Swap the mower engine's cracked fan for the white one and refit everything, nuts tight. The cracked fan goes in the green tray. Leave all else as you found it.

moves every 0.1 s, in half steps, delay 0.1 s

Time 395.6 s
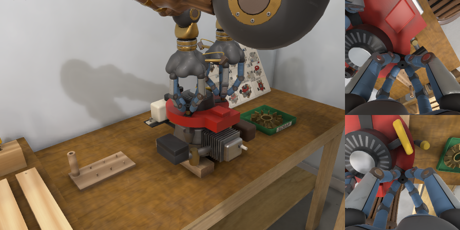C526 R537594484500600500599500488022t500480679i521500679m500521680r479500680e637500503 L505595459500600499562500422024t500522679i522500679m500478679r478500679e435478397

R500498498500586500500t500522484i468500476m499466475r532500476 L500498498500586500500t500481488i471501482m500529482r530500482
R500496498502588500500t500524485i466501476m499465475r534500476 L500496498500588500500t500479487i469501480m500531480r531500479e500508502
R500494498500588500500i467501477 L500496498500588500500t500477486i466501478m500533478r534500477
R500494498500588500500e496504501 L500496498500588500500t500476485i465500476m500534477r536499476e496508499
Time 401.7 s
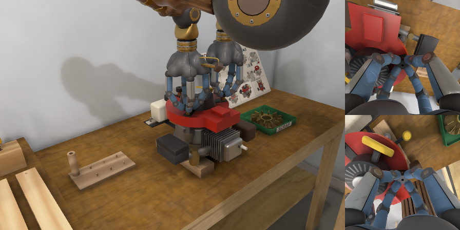C526 R537595484500600500572500431019t500481677i520499677m500520677r481501676e638503503 L505595459500600500502500400020t500520677i519500677m499481677r480501678e436476398

R500496498500588500500t500522486e498510500 L500496498500588500500e496510499
R500496498500588500500 L500496498500588500500m505532477r534497476
R501496496500588500500e498508500 L500496498500588502500i467503477e501508504
R501496496500588500500 L500496498500588502500
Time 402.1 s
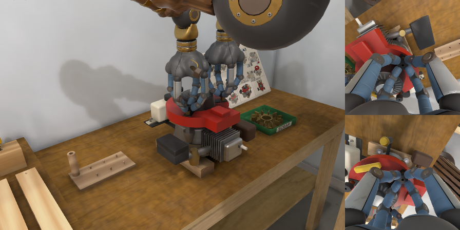C526 R537595484500600500512500401019t500481677i520500677m500520677r481501676e638505503 L505595459501600501439501421019t500520677i519499677m498481677r480501678e434478397

R501496496500588500500 L500496498500590502500e501508504
R501496496500588500500 L500496498500590502500
R501496496500586500500e496508499 L500496498500588500500e500508502
R501496496500586500500 L500496498500586500500
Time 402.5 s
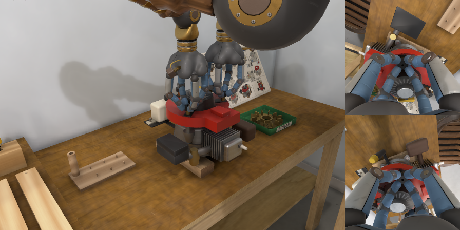C526 R537595484500600500447500415019t500481677i520500677m500519677r481501676e639508503 L505595459500600500403500478019t500520677i519500677m499481677r480501677e434479397

R501496496500588500500e496510499 L500496498500588500500i467503476r534497476e500508502
R501496496500588500500 L500496498500588500500
R501496496500588500500e496512499 L500496498500588500500i467504476m504533477r533494476e500508502
R501496496500588500500 L500496498500590502500
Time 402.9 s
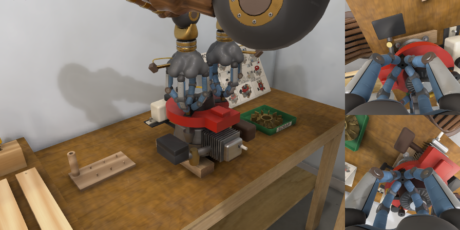C526 R537595484500600500406500467019t500481677i520499677m500519677r481501676e639510502 L505595458501600501410500543019t500520677i519499677m498481677r481502678e433480396

R501496496500588500500i467502477r531497478e496512499 L502496498500590502500e503508507
R501496496500588500500 L502496498498588502500
R501496496500588500500 L502496498500588500500i467505476m505533477e501508504
R501496496500588500500 L502496498500590500500
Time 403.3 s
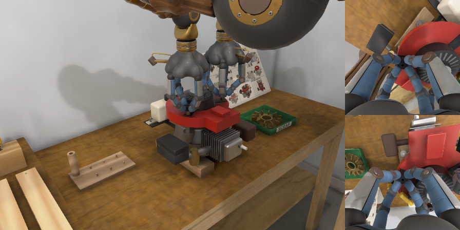C526 R537595484500600500406500533019t500481677i520499677m501519677r481501676e639512502 L505595459500600500456500590019t500519677i519499677m498481677r480501677e433482396

R499496496500588500500e498514500 L502496498500590500500e500506502
R499496496500582500500i467504477m496467477r531496478 L502496498500582500500i467506476r534494476
R499494496500552500500 L502496498502552500500
Ri467506477r531494479
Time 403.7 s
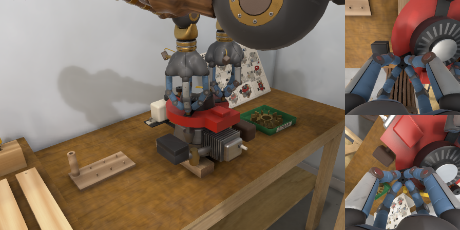C526 R538595484501600500442500582019t500481677i520498677m503520677r482503676e639515502 L505595459500600500516500599019t500519677i519498677m497481677r480502677e433483396

Li467509477m508533477r534492476
Rm494467476r531493478 L503496497500502500500
hold
Rt500517490i474504483m496474483r524496485 Lt500483489i474507483m507526483r527493483
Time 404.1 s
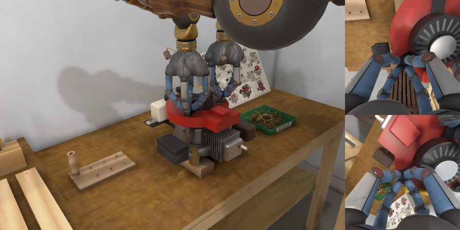C526 R538595484501600500445500583019t500481677i520498677m503520677r482503676e639516502 L504595459500600500520500598019t500519677i519498677m497481677r480502678e432483396

Rt500506497i490502496m498491496r509498496 L502494498t500494497i491503495m503509495r510497495
R499492496t500499500i501500500m500501500r499500500 L502492498t500501500i501500500m500499500r499500500
R499492496t500499500m500501500 L503492497t500501500
R498490498t500499499i502500499m500501499r499499499 L503490497t500502500i501501500m500499500r499500500
R500470498t500498499i502500499m500501499r499499499e498482502 L501472496t500502499i501501499m500499499r498500499e499482494
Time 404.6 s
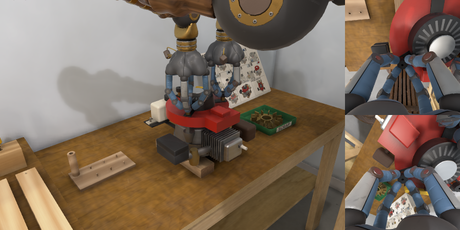C526 R537594484500600500445500583024t500479678i522497678m503522678r479503678e639516502 L505595459500600500520500598024t500521678i521497678m497478678r478502678e432483396

R502450498m500502499e500470502 L501450496t500502499i501501499m500498499e502468490
R504430501t500497501i503501501m499503501r497499501e502462502 L498428498500498500500t500502500i503501500m501497500r497499500e500460484
R509420506t500495501i505502501m498505501r494498501e508460502 L491420494500494500500t500504501i505501501m502495501r495499501e497458475
R527432528t500490502i510502502m498511502r489498502e529466498 L464432478500476500500t500510501i511501501m503490501r490498501e482466451
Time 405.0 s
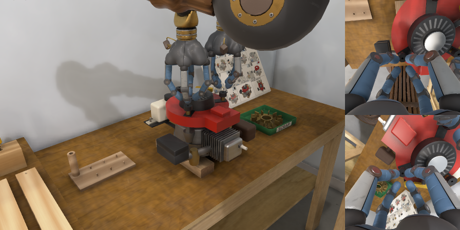C526 R537584484500600500445500584027t500477677i524498677m503523677r478502677e640510502 L505585458500600500520500598028t500524677i523498677m497477677r476502677e433476393

R548454553t500485501i515501501m498515501r484499502e553478493 L435454461498456500500t500515502i515501501m502485501r485499501e457504425
R564476571t500483501i518501501m499518501r482499502e570490491 L412476452498442500500t500517501i518501501m501482501r482499501
R573492579t500484500i517501500m499517500r482499500e577500486 L403494448500436500500t500516501i518501501m501482501r483500501
R576498584e569502484 L399498445500434500500t500511500
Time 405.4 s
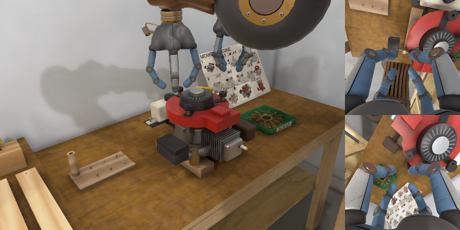C526 R547573495500600500445500583057t500461679i538499679m500538679r462501679e651504501 L492574452500600500490500600057t500539679i537500679m499462679r462500679e425471377

R578498585e563502483 L400498443498432500500r494500500
R578496585t500498500e559500482 L400498443498432500500e468526401
R576496582e553500483 L399498445500434500500e470540401
R571498579e542502485 L403500446500436502500
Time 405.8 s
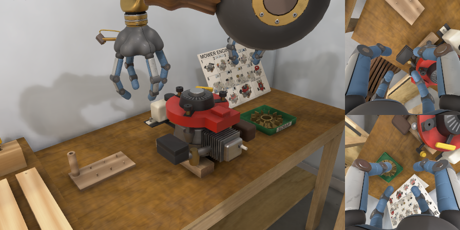C526 R564573514500600499445500583079t500451679i549500679m500549679r450500678e667504496 L469573440501600500442500581080t500550679i549500679m500450679r451500679e418471354

R566498574e534500487 L411498450500440502500
R555498559e523498491 L432498463500454502500
R539498539e514500493 L455498474498470502500
R518500518e502500498 L476498487498484500500
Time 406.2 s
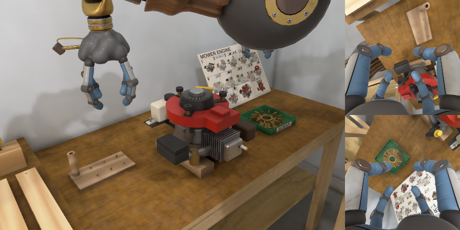C526 R579573530500600499445501583079t500450679i549500679m500549679r450500678e676504493 L450573430500600501413500548080t500550679i550500679m500450679r451500679e416471335

R505500505
L500500498
hold
hold
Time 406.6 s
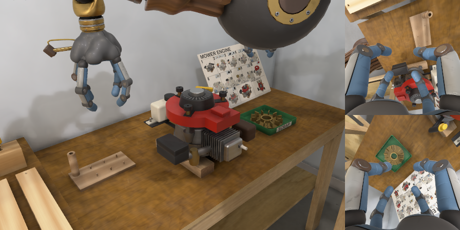C526 R581573533500600500445500583079t500450679i549500679m500549679r450500678e677504492 L446573428501600500409501542080t500550679i550500679m500450679r451500679e416471333

hold
L502498498
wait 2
R503500497
hold
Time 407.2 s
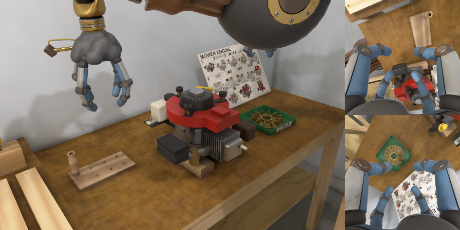C526 R581573532500600500445500584079t500450679i549500679m500549679r450500678e677504492 L446573428501600500409500542080t500550679i550500679m500450679r451500679e416471333

R500498498
hold
R500498498
hold
hold
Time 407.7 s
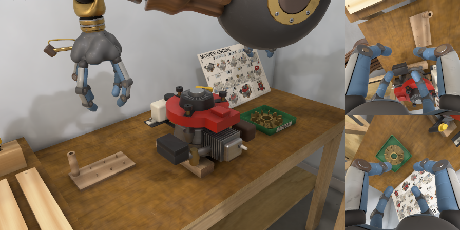C526 R581573532500600500445500584079t500450679i549500679m500549679r450500678e677504492 L446573428501600500409500542080t500550679i550500679m500450679r451500679e416471333

hold
hold
hold
hold
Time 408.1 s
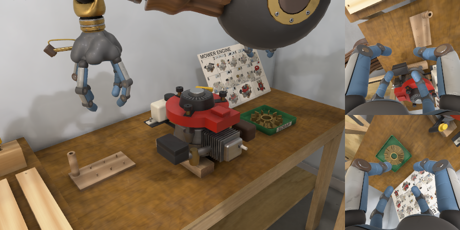C526 R581573532500600500445500584079t500450679i549500679m500549679r450500678e678504492 L446573428501600500409500542080t500550679i550500679m500450679r451500679e416471333

hold
hold
hold
hold
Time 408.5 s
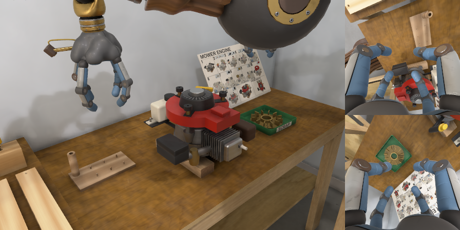C526 R581573532500600500445500584079t500450679i549500679m500549679r450500678e678504492 L446573428501600500409500542080t500550679i550500679m500450679r451500679e416471333

done
